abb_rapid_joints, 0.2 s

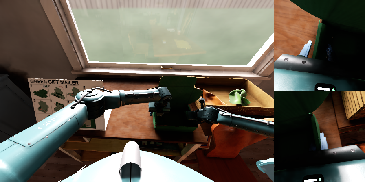R joints 48 71 -83 109 29 -46 69, 460 -356 24, 55 -5 -83, -9 -100 0, 9. L joints 72 -13 -97 61 66 -76 72, 460 -140 55, 18 -1 -98, -10 -99 -1, 50. Torso joints 418. Base. Camera 111 -3 572, 74 -3 -67, -4 -100 0
T_ROB_R: MoveAbsJ [48.2,71.1,-83.4,109.5,29.4,-46.1,69.4], vmax, fine, tool0;
T_ROB_R: g_MoveTo 8.8;
T_ROB_L: MoveAbsJ [72.1,-12.8,-96.8,60.6,66.0,-76.5,71.8], vmax, fine, tool0;
T_ROB_L: g_MoveTo 50.3;
Set_torso [418.1];
Set_base [0.0,0.0,0.0];

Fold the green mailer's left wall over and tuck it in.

T_ROB_R: MoveAbsJ [46.7,70.7,-83.5,108.8,25.4,-44.8,72.1], vmax, fine, tool0;
T_ROB_R: g_MoveTo 0.0;
T_ROB_L: MoveAbsJ [72.9,-11.2,-102.0,66.3,58.5,-72.2,80.2], vmax, fine, tool0;
T_ROB_L: g_MoveTo 50.1;
